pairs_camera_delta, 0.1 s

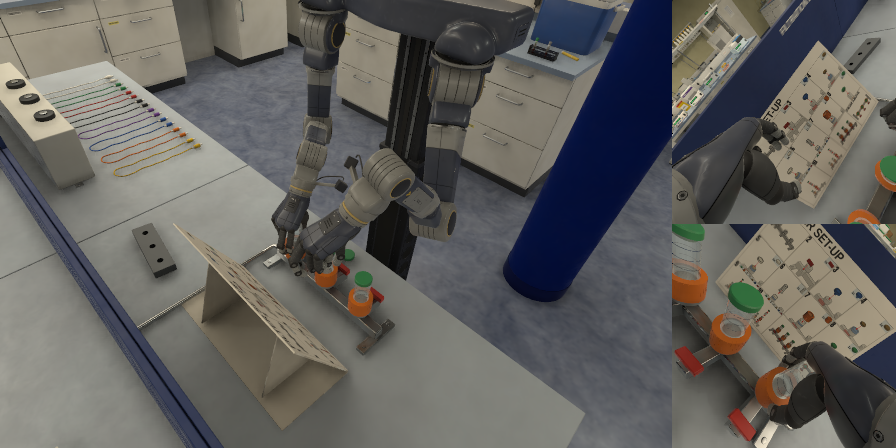R -109 51 1095, -4 73 69, -47 59 -65, 51, tips 15 13 124, 24 79 125, 7 80 125, -10 43 56, -22 42 51. L -32 80 811, -4 73 68, 95 -19 26, 56, tips 15 -11 124, 24 -82 126, 6 -82 125, -10 -40 66, -22 -39 59. Base. Camera 895, 4 -73 -68

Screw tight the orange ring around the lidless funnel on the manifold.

R: position x=-1 y=+1 z=+0 rotation rx=-1.1 ry=+16.8 rz=+16.4 grip=-15 thumb thumb_x=+2 thumb_y=+16 thumb_z=-2 index index_x=-1 index_y=-7 index_z=-1 middle middle_x=+0 middle_y=-7 middle_z=-1 ring ring_x=+0 ring_y=+1 ring_z=+0 little little_x=+1 little_y=+0 little_z=+0 | L: position x=+0 y=+0 z=+0 grip=+1 thumb thumb_x=+0 thumb_y=+0 thumb_z=+0 index index_x=+0 index_y=+0 index_z=+0 middle middle_x=+0 middle_y=+0 middle_z=+0 ring ring_x=+0 ring_y=+0 ring_z=+0 little little_x=+0 little_y=+0 little_z=-1 | base forward=+0 left=+0 turn_left=+0.0
